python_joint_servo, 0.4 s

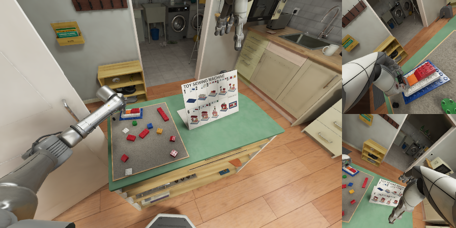R joints 89 59 -39 100 -103 100 -133, 585 -144 590, 0 0 -100, 99 16 0, 104, tips 9 -10 133, 25 112 135, 6 113 135, -11 113 131. L joints 37 38 -37 74 27 -58 44, 768 359 85, 0 0 -100, -99 -16 0, 26, tips 15 -29 134, 26 -71 135, 7 -72 135, -11 -47 60. Torso joints 889. Base. Camera 136 4 736, 67 3 -74, 4 -100 0
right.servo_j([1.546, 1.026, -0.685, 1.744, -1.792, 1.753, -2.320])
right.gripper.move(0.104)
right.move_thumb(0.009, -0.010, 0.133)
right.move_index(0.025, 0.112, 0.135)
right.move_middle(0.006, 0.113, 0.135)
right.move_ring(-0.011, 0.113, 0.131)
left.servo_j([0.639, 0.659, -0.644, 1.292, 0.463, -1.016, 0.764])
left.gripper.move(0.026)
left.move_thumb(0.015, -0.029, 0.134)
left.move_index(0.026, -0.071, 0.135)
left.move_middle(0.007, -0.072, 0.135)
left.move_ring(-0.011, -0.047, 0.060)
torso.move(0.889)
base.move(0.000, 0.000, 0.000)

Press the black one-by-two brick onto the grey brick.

right.move_middle(0.007, 0.113, 0.135)
left.servo_j([0.629, 0.657, -0.637, 1.292, 0.466, -0.996, 0.765])
left.gripper.move(0.012)
left.move_thumb(0.016, -0.046, 0.129)
left.move_index(0.025, -0.062, 0.133)
left.move_middle(0.007, -0.064, 0.132)
left.move_ring(-0.011, -0.046, 0.060)
